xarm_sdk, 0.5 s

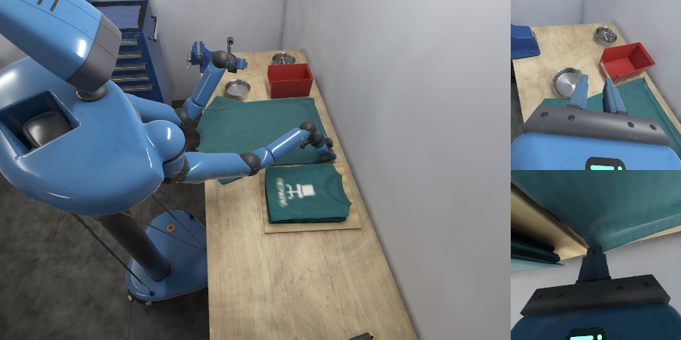R 777 -431 917, 42 -53 -74, 78 62 0, 3. L 733 150 1157, 78 26 -58, 36 -93 7, 29. Base. Camera -117 -746 1991, 43 39 -81, 70 -71 3
right.set_servo_cartesian([777.2, -431.1, 917.2, -179.8, 42.1, 128.6])
right.set_gripper_position(26)
left.set_servo_cartesian([733.1, 150.3, 1157.0, 172.6, -54.5, 27.5])
left.set_gripper_position(265)
base.move(0.0, 0.0, 0.0)

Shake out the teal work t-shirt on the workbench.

right.set_servo_cartesian([777.1, -431.2, 917.9, -179.8, 42.1, 128.6])
right.set_gripper_position(50)
left.set_servo_cartesian([733.5, 150.3, 1164.5, 172.6, -54.5, 27.5])
base.move(-0.1, -0.2, 0.0)
